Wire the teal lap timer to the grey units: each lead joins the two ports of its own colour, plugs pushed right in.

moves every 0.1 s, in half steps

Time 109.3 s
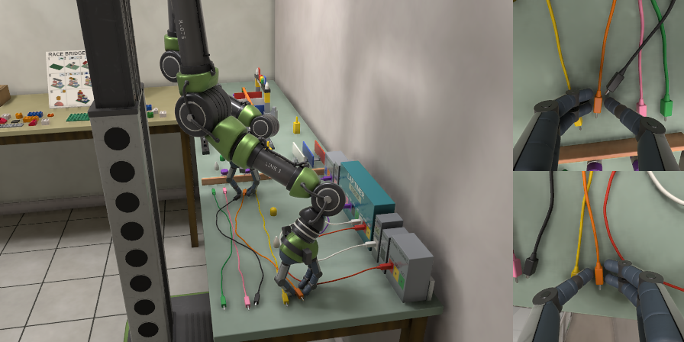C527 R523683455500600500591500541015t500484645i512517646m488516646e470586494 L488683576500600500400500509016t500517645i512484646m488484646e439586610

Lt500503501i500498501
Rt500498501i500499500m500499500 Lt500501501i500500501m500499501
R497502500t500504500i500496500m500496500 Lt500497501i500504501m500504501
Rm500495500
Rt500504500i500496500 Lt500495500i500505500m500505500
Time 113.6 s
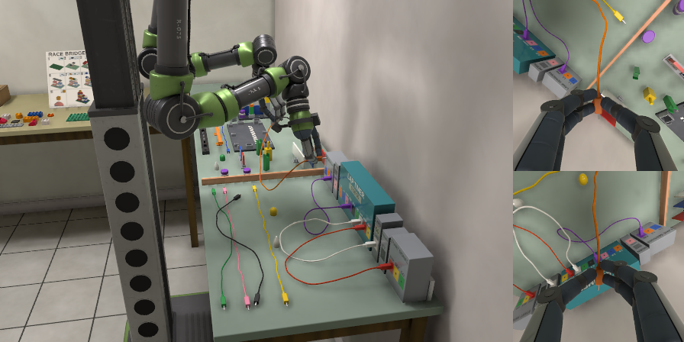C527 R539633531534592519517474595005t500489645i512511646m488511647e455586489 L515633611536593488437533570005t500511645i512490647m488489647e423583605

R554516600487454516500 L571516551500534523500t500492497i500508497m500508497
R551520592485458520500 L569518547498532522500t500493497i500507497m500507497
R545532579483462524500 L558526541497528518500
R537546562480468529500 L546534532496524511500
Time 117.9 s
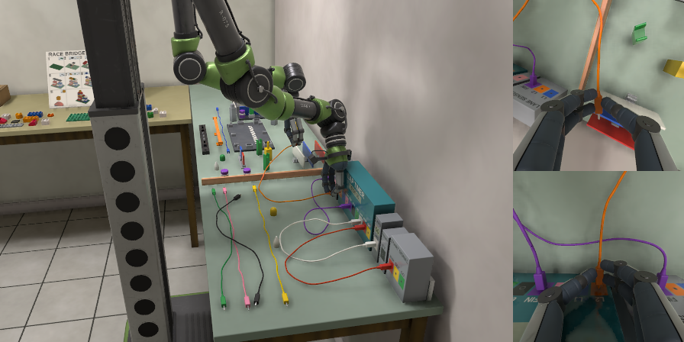C527 R557672555495600504471495595005t500490645i512511647m488512647e494579520 L532659623516596477462528588005t500512645i512490647m488489647e446586605

R508498501t500515493m500486494
R514498502
R521496504i500487495
R522496502
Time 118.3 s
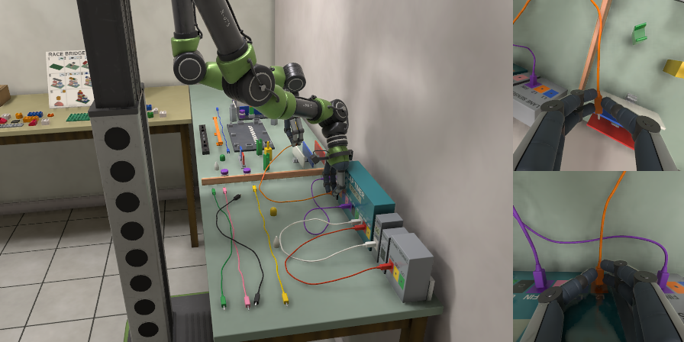C527 R558672555495600504471495595004t500490644i512511647m488512647e495578521 L532659623516596477462528588005t500512645i512490647m488489647e446586605

R528494503
R531494503
R528494503
hold
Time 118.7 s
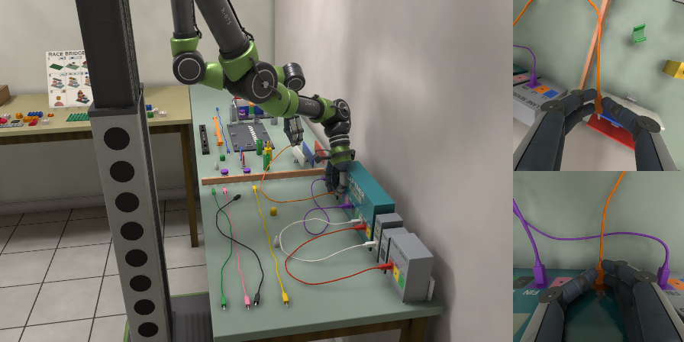C527 R560672555495600503470495595004t500491644i512512647m488512647e498577522 L532659623516596477462528588005t500512645i512490647m488489647e447586605

hold
R524494504
R518494503
R512496503
R504496502
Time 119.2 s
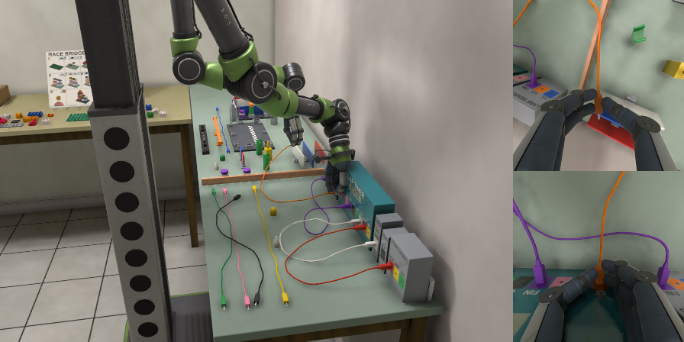C527 R560672555495600503470495595004t500491644i512512647m488512647e497577522 L532659623516596477462528588005t500512645i512490647m488489647e447586605

R497496500
R494498499
R493498498
L497498500
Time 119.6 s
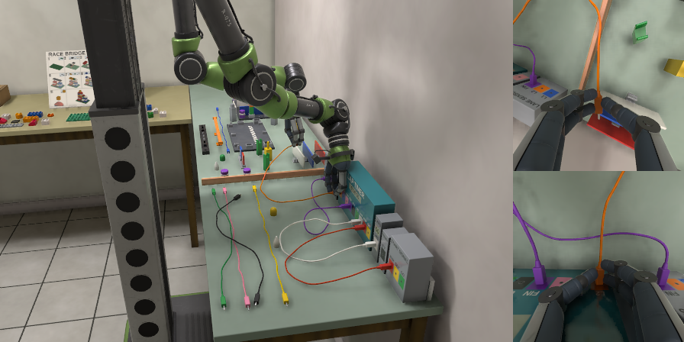C527 R559672555496600504471495595004t500491644i512512647m488512647e496578521 L533659623516596477461528588005t500512645i512490647m488489647e447586605

R494498499500500500500
Rt500509496i500491496m500489496
R496498498t500510496i500490496m500488496
R496498498t500512495i500489495m500487495
Rt500513494 L498498497
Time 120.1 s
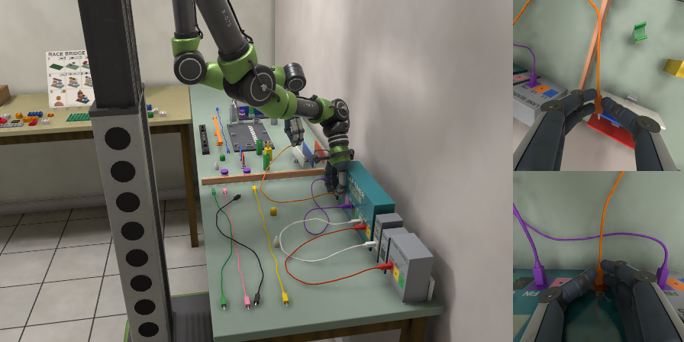C527 R559672555496600504471495595004t500490645i512511647m488512647e495578521 L533659623516596477461528588005t500512645i512490647m488489647e446586605

R496494498t500508496i500492497m500491496 L501500489500502500500
R496486498t500500499i500499499m500498498 L507500477500506500500
R496470495t500494501i500504500m500503499 L515504455501512502500
R493456485503504500500t500494501i500505500m500504499 L524506434502518503500
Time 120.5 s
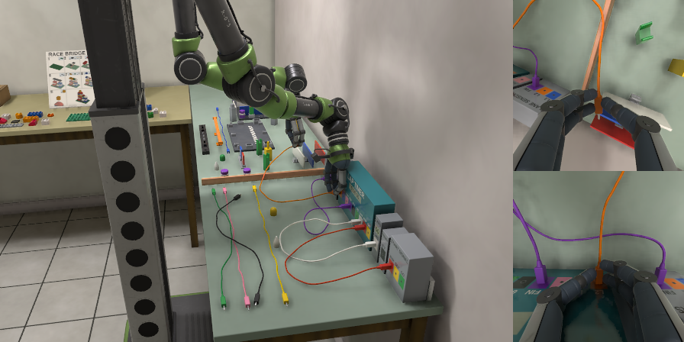C527 R559670555496600504470495595006t500488645i512511646m488512646e494579520 L534660620515596476464528589005t500512645i512490647m488489647e447586605

R481454451507516499500t500494501 L533510410504524505500
R467458414512528498500t500497500 L539512395504528505500
R453464384514538499500t500499500 L544512385505530506500
R446468369517542499500 L543514384505532506500t500491496i500508497m500508497
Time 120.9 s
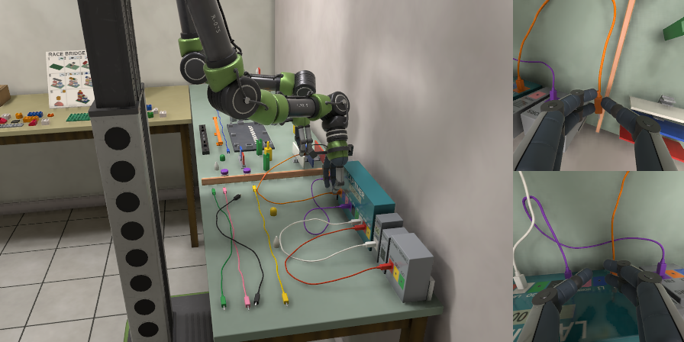C527 R555663544497600509483490598016t500483645i512516647m488516646e484584509 L540662604509597477477524594005t500512645i512490647m488489647e454586605

R444470366517544499500 L541522391504532505500t500490496m500509497
R448472370517544499500m500499500 L535532406504530505500t500489495i500509496m500509496
R453474387514538499500 L524540434502524503500
R461478406512532498500 L513544462502516503500
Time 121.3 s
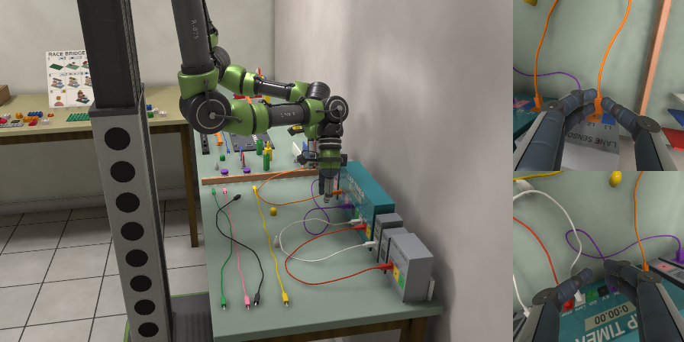C527 R547659523501598520507480598016t500483645i512516647m488516646e468586498 L546667588502598479492521597005t500512645i512490647m488489647e466585601

R469484433507524499500 L505538483500510503500
R478490456504516499500 L501526494t500491497i500508497m500508497
R488494476 L500514500t500493498i500507498m500507498
hold
